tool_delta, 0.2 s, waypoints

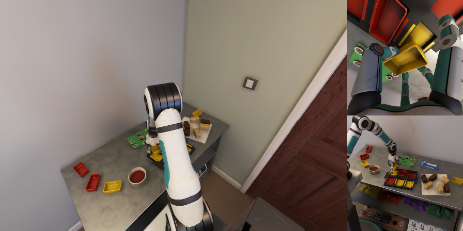R -141 781 628, -10 99 13, -82 0 -57, 59, tips 0 -37 147, 98 -32 140, 21 30 147, -22 31 147, -98 -32 140. Base. Camera 866, 0 62 78, 100 0 0

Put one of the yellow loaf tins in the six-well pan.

R573426487498502489486t500505499i501500500m498496499r501497499l499500499 B500500500
